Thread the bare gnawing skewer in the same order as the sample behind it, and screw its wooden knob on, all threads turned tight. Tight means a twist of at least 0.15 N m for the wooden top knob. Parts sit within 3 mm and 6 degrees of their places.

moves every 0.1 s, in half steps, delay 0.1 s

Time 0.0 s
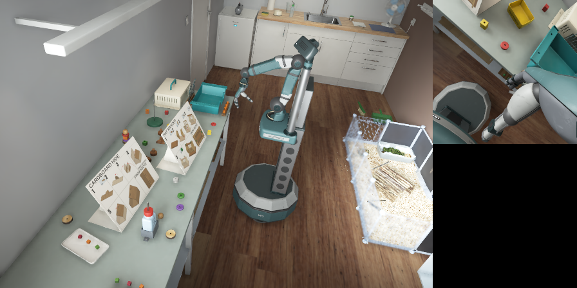C537 R569782748555582486420557520096t515488623i521606624m504606625e643689733

hold
Rm500498500
Ri498500500m500481499
Ri496500500m500456485
Ri495500500m501445462
Rm502460457
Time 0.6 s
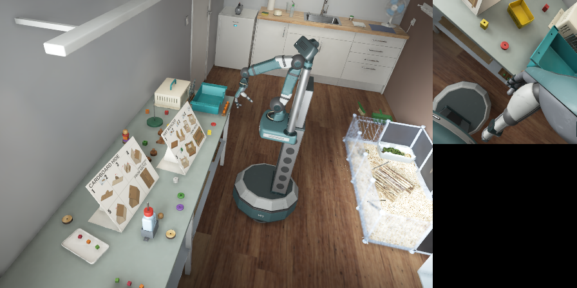C537 R569782748555582486420557520080t515488623i517606624m504561609e643689733

Ri498500500m502483469
Rm501496487
Rm500499493
Rt500501500i500499500
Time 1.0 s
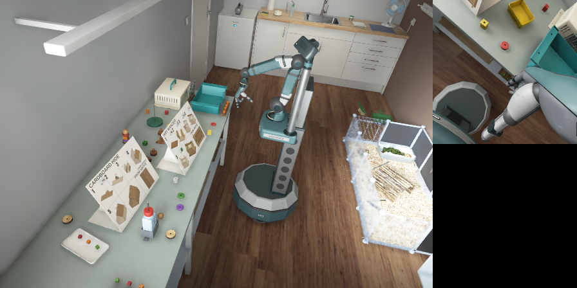C537 R569782748555582486420557520072t515488623i516605624m506544577e643689733

R497498508500502500500t500512501i500489501m500500497
R493496520500504500500t500514501i500488501
R489500542500512500500t500507502i500493502
R485508564500524503500t500518501i500481501m500500497
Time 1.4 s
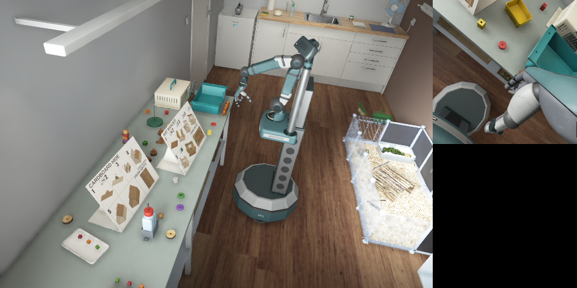C537 R567781753555582484421557523054t515500625i516594626m506544574e641688733

R486514577502532504500t500506500i500493500m500500499
R490518582502536504500t501519499i501483499m500500498
R497516582502536507500t500495499i500507499m500500502
R504512580504536508500
